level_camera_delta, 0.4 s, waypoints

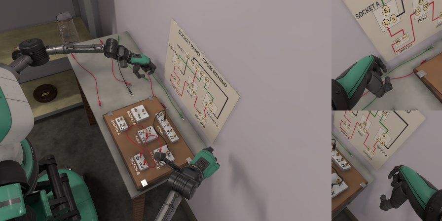R 197 757 311, 20 96 20, 65 -28 71, 37, tips 15 11 113, 15 82 114, 6 44 75, -10 40 66, -21 39 59. L -6 826 772, 28 95 -11, -89 22 -40, 6, tips 17 -32 107, 18 -62 108, 6 -43 74, -10 -40 66, -22 -39 60. Base. Camera 900, 8 82 57, 99 -10 0

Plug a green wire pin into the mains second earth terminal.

R576527436505487498499t500499500i500501500m500500500r500500500l500500500 L490530527496452517500t500500500i500500500m501500500r500500501l500500500 B500500500
